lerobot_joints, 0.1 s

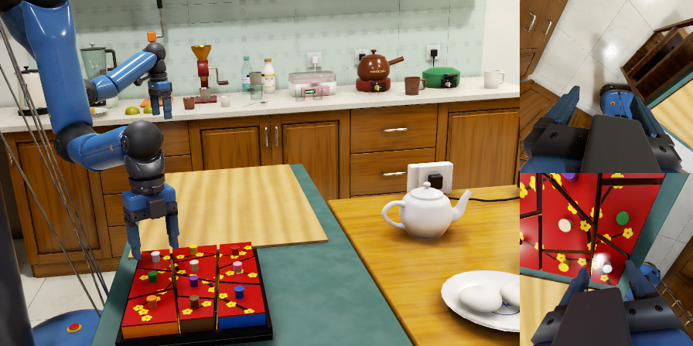R joints 83 2 105 0 -107 10, 125 -575 79, 0 0 -100, -100 5 0, 69. L joints 10 24 92 0 -115 -10, 555 298 168, 0 0 -100, 0 -100 0, 94. Torso joints 694. Base. Camera -232 -1492 531, 53 79 -31, 82 -57 -5
{"right_j1.pos": 82.8, "right_j2.pos": 1.6, "right_j3.pos": 105.1, "right_j4.pos": -0.1, "right_j5.pos": -106.8, "right_j6.pos": 10.3, "right_grip.pos": 73, "left_j1.pos": 9.9, "left_j2.pos": 23.5, "left_j3.pos": 91.6, "left_j4.pos": 0.0, "left_j5.pos": -115.1, "left_j6.pos": -9.9, "left_grip.pos": 100, "t1.pos": 693.6, "forward.pos": 0.0, "left.pos": 0.0, "turn_left.pos": 0.0}

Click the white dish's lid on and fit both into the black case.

{"right_j1.pos": 78.3, "right_j2.pos": -0.4, "right_j3.pos": 111.9, "right_j4.pos": -0.1, "right_j5.pos": -111.6, "right_j6.pos": 14.7, "right_grip.pos": 100, "left_j1.pos": 10.0, "left_j2.pos": 23.6, "left_j3.pos": 91.4, "left_j4.pos": 0.0, "left_j5.pos": -115.0, "left_j6.pos": -9.9, "left_grip.pos": 100, "t1.pos": 693.6, "forward.pos": 0.1, "left.pos": 0.1, "turn_left.pos": 0.0}
